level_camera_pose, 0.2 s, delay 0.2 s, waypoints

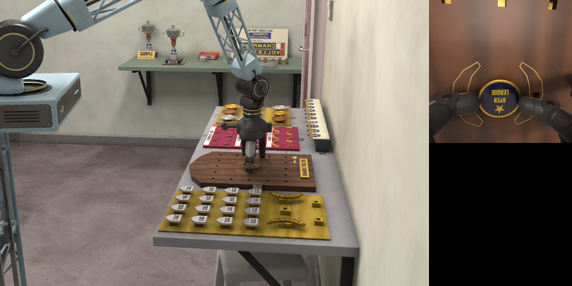R 121 629 1725, 1 100 9, 14 -9 99, 48, tips 0 -38 159, 30 100 175, 0 33 160, -30 95 176. Base. Camera 651, 0 30 95, 100 0 0
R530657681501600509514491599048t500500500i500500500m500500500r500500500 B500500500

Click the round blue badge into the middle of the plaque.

R530657681501600508514492599033t500501499m500498499 B501500500
